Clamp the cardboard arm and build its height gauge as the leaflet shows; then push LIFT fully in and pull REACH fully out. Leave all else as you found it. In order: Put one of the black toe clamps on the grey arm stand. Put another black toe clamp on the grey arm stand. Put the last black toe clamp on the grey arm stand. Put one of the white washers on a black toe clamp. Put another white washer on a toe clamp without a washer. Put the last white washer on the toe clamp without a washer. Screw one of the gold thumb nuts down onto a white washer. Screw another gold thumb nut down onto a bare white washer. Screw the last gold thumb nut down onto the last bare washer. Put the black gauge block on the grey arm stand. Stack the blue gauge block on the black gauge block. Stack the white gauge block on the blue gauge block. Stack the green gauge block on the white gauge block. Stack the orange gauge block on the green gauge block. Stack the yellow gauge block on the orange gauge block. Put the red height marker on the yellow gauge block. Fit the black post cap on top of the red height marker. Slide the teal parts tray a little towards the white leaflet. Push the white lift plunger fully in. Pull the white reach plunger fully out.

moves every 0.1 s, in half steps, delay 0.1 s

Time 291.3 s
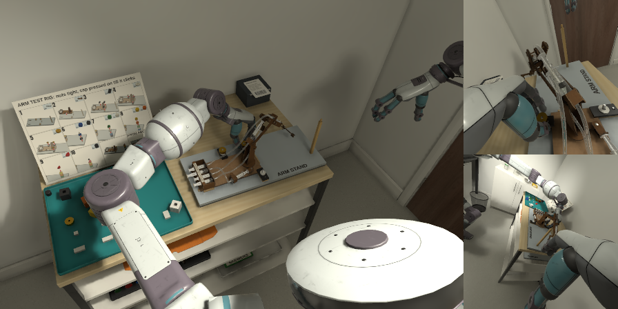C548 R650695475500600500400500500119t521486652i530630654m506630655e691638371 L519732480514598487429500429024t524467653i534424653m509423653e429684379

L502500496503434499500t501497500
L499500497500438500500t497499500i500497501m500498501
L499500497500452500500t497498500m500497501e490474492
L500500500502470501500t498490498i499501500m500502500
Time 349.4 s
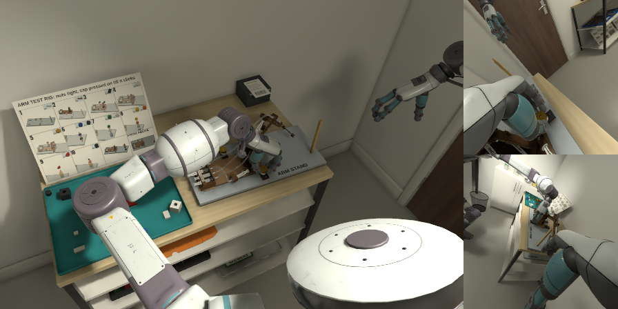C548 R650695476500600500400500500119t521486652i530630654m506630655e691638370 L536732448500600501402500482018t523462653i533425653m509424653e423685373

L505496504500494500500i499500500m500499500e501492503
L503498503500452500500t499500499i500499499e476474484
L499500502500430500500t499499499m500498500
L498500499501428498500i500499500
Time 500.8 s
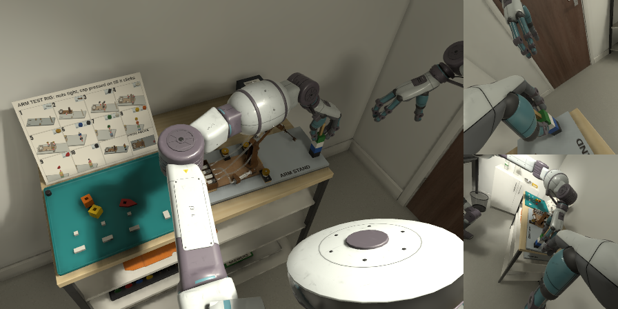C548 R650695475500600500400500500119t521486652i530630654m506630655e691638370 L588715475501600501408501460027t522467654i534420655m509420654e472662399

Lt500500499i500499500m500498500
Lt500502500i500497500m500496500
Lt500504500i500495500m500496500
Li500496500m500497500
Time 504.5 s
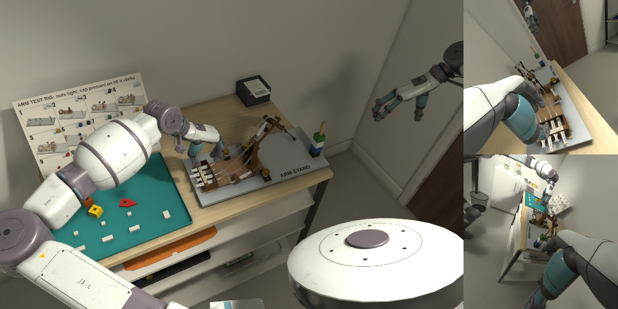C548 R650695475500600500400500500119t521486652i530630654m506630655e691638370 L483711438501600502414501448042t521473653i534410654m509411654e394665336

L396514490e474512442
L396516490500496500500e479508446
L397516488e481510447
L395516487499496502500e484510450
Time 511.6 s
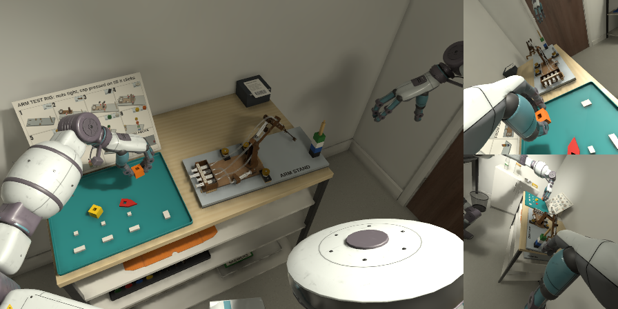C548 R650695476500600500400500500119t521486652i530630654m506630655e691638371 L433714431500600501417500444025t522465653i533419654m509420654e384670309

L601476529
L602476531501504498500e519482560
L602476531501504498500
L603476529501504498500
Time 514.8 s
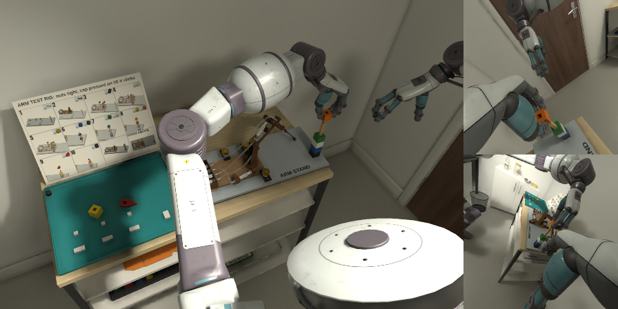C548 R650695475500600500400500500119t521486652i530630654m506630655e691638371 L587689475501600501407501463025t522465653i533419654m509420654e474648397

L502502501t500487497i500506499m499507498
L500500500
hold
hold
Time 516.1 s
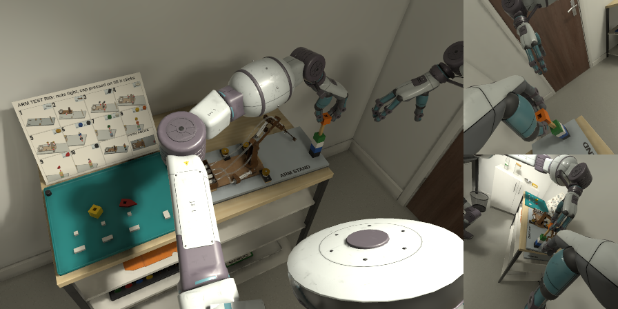C548 R650695476500600500400500500119t521486652i530630654m506630655e691638370 L588694475501600502407501463025t521465653i534420655m509420654e474650398

L500506500
L501506498
hold
L500502500
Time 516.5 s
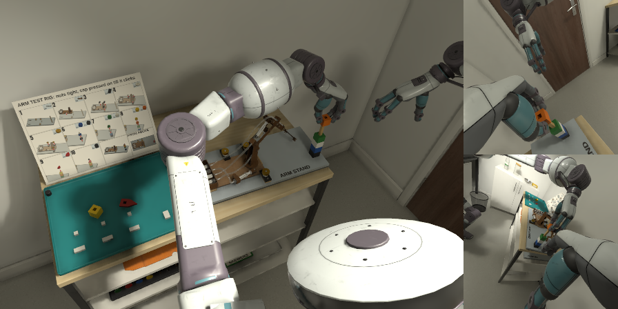C548 R650695476500600500400500500119t521486652i530630654m506630655e691638370 L588695475501600502407501463025t521465653i534420655m509420655e474651398

hold
hold
L500526500
L500552500e495520502
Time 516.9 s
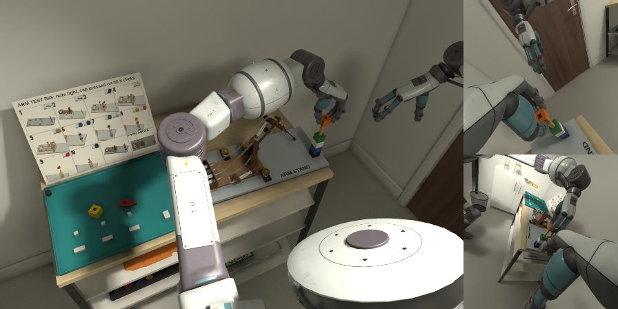C548 R650695476500600500400500500119t521486652i530630654m506630655e691638370 L588695475501600502407501463025t521465653i534420655m509420655e473651398

Re499500502 L500562500
L502552501
L500540500e498520504
L502514501t501490498i500504499m500505498
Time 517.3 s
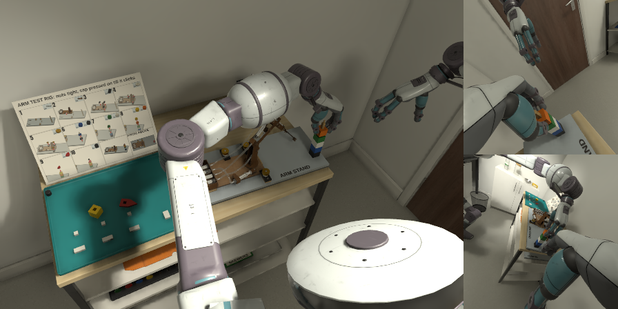C548 R650695476500600500400500500119t521486652i530630654m506630655e691638371 L588708475501600501407501463025t521465653i534420655m508420654e473658399

L501506498t500496499i500501499m500501499
Lt499500500i500499500m500499500
Lt500501500
Li500499500m500499500
Lt500501500i500499500m500499500
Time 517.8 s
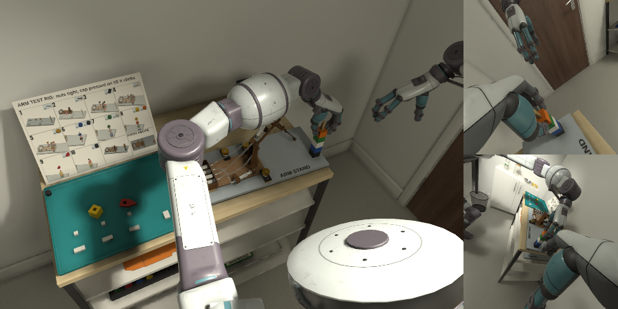C548 R650695476500600500400500500119t521486652i530630654m506630655e691638370 L588709475501600501407501463028t521467653i534418655m509419654e472658399

Lt500503500i500497500m500497500
Lt500505500i500495500m500495500
Lm500495500
Lt500501500
Li499499500
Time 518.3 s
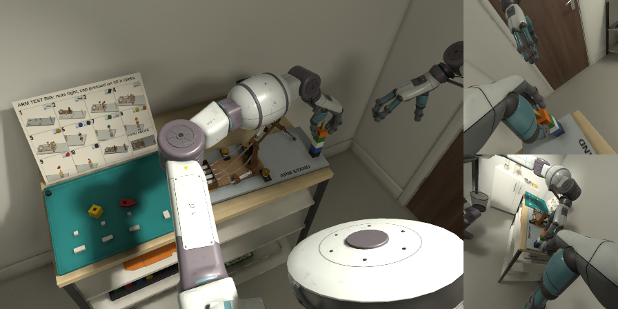C548 R650695476500600500400500500119t521486652i530630654m506630655e691638370 L588709475501600502407501463038t521472653i534414655m509413655e472658399

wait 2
L500478500
L501456498t500502500i500498500m500499500
Re501500498 L502440479502504501500m500498500e492464492
L498438458502508501500e481460488
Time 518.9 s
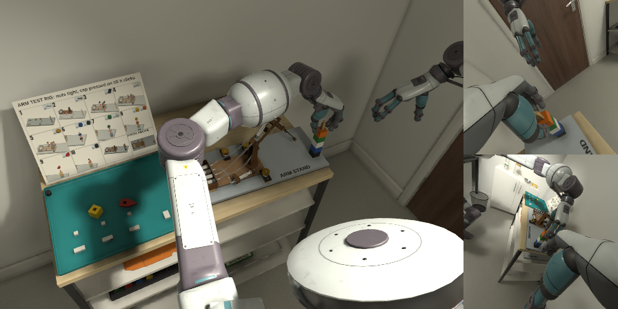C548 R650695476500600500400500500119t521486652i530630654m506630655e691638370 L588705475501600502407501463038t521471653i533413655m509412655e472656398

L478438443502508501500e456464480
L454446438502508501500e435472473
L430464439502510501500e419482466
L414476445502512501500e410490461
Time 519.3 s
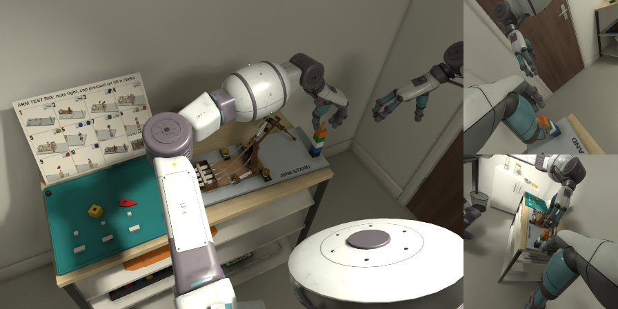C548 R650695475500600500400500500119t521486652i530630654m506630655e691638371 L583692463500600504405501469041t521473653i533411655m509411655e464648394

L404492450502510501500
L400500454501510503500
L398508460499512502500e414522456
L397514462499512502500e413522449
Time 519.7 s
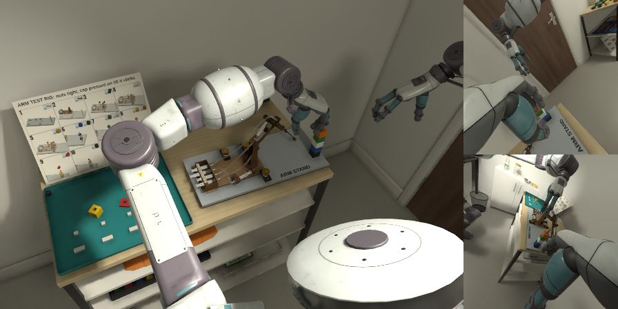C548 R650695476500600500400500500119t521486652i530630654m506630655e691638370 L563689452500600508403501476041t521473653i533411655m509411655e443648385

L395518465502510501500e414526445
L396522468502510501500e423530446
L396524470499510502500e426530443
L396526470499510502500e431528441
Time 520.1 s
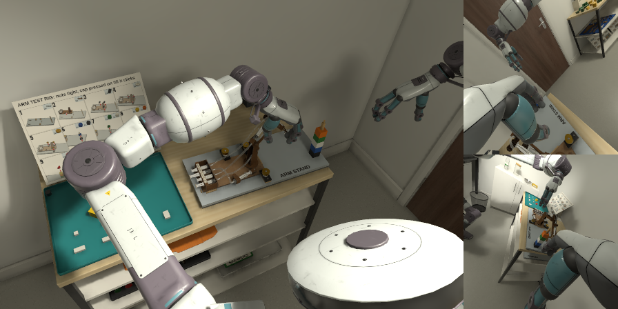C548 R650695476500600500400500500119t521486652i530630654m506630655e691638370 L541692445500599510401502484041t521473653i533411655m509411655e425654373

L396526470501512503500e435528438
L395528472501512503500e436530435
L396526474502510501500e439528432
L394530474502510501500e444532431
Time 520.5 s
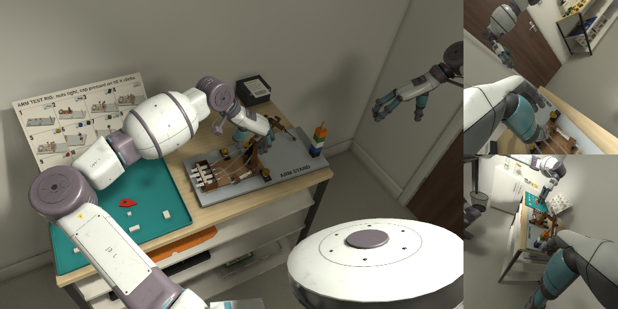C548 R650695476500600500400500500119t521486652i530630654m506630655e691638370 L519697438500599512400501493041t521473653i533411655m509411655e410660359

L394530474502510501500e450526432
L396530474501510503500e456524434
L396530474501510503500e461522436
L396532474502510501500e464524435
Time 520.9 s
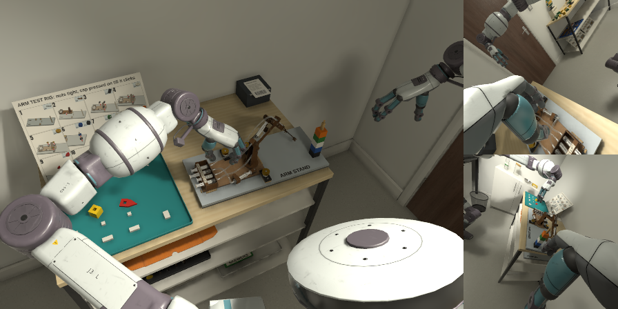C548 R650695476500600500400500500119t521486652i530630654m506630655e691638370 L496703433501599515400501500041t521473653i533411655m509411655e398666344

L395530476502510501500e467520434
L396530474502512501500e470518436
L396530474502512501500e475514440
L396530474502510501500e478510439
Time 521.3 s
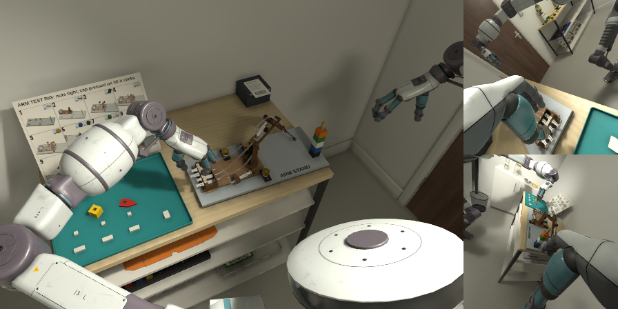C548 R650695476500600500400500500119t521486652i530630654m506630655e691638370 L474710427502598518400501509041t521473653i533411655m509411655e391671329

Re500500500 L396530474502510501500
L396530474502510501500
L396530474501510503500e486508451
L395526476502510501500e489502454
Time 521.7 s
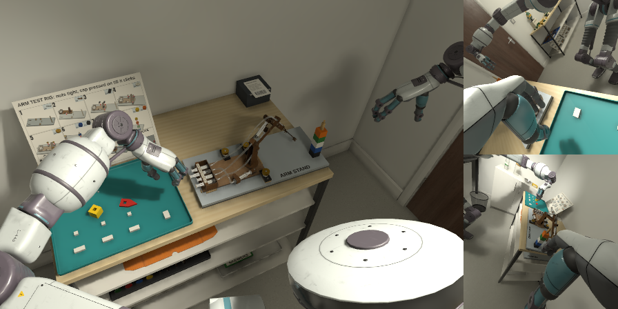C548 R650695475500600500400500500119t521486652i530630654m506630655e691638371 L451716421504598520401501517041t521473653i533411655m509411655e386674316

L397526473502510501500e490502457
L397528473502510501500
L397524473502510501500
L400522474502510501500
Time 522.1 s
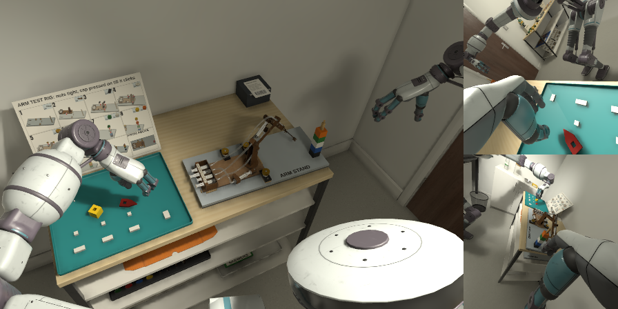C548 R650695475500600500400500500119t521486652i530630654m506630655e691638370 L429722416506597522403501524041t521473653i533411655m509411655e384675306

L409520473501508503500
L421516476501508503500
L433512479502506501500
L444510483502504501500
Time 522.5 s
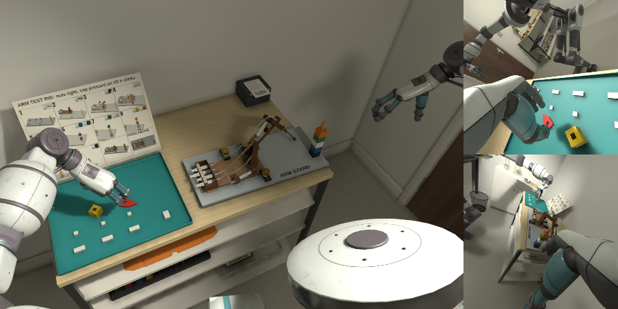C548 R650695476500600500400500500119t521486652i530630654m506630655e691638370 L409726410508597523405500531041t521473653i533411655m509411655e383676300

L456508486501504503500
L465504490499504502500
L475502492
L484502496499502502500
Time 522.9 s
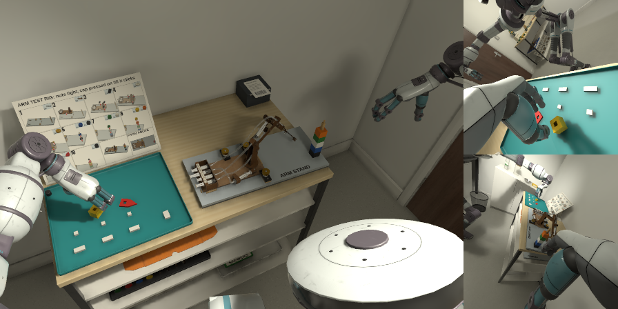C548 R650695476500600500400500500119t521486652i530630654m506630655e691638370 L399728407509597524406500534041t521473653i533411655m509411655e383677298

L491502496e499490497
L494500498e501494498
Le500500500
hold
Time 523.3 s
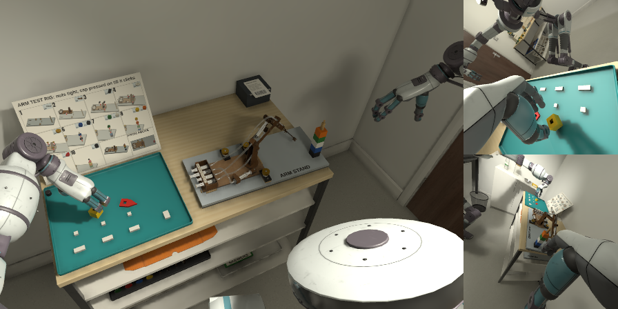C548 R650695476500600500400500500119t521486652i530630654m506630655e691638370 L396728406509597524406499535041t521473653i533411655m509411655e383676298

hold
hold
L500516500
L500532500
L500538500
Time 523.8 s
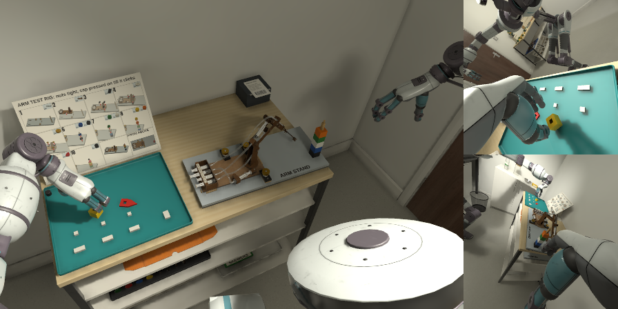C548 R650695476500600500400500500119t521486652i530630654m506630655e691638370 L396729406508597524406499535041t521473653i533411655m509411655e383676298

L499536502
L500532500
L500526500
L502518501
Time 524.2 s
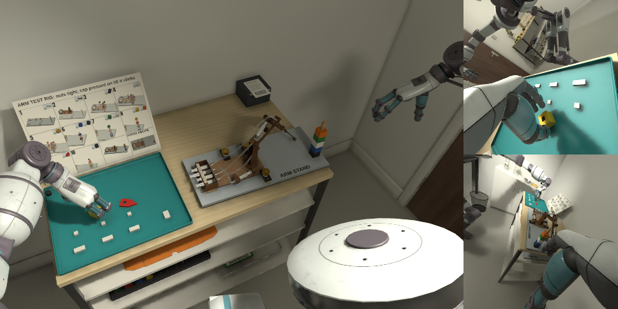C548 R650695476500600500400500500119t521486652i530630654m506630655e691638370 L396737406508597524406500535041t521473653i533411655m509411655e383677299

L502514501
L500508500
hold
hold
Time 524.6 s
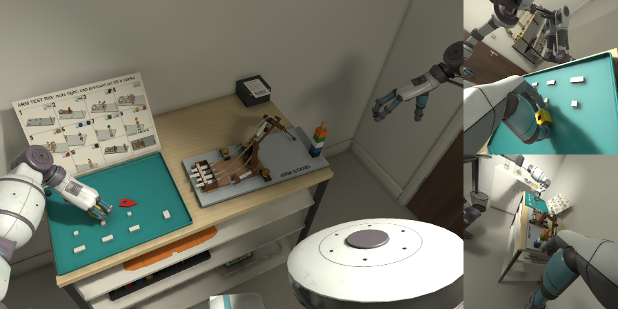C548 R650695476500600500400500500119t521486652i530630654m506630655e691638370 L396740406508597524406499535041t521473653i533411655m509411655e383678299

Lt500496500i500503500m500504500
Lt500494500i500505500m500505500
Lm500505500
Lt500495500i500505500m500505500
Lt500496500i500505500m500505500
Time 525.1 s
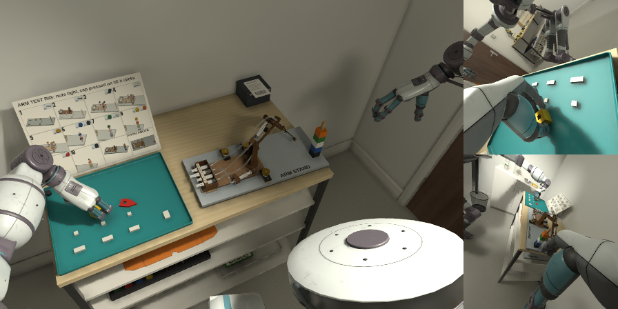C548 R650695476500600500400500500119t521486652i530630654m506630655e691638370 L396740406508597524406499535031t521468653i533416655m509416655e383678299

Lt500496500i500505500m500505500
Lt500499500i500501500m500501500
Lt501494498i500502499m500502498
Lt501488497i499504499m500504498
Lt501486496i499506498m500506497
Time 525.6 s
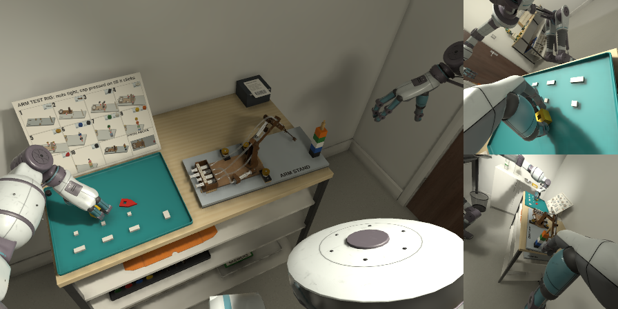C548 R650695476500600500400500500119t521486652i530630654m506630655e691638370 L396740406508597524406499535027t521466653i534419655m509419655e383678299

Lm500506498
Lt501487497i499507498m500507498
L500498500
L500492500
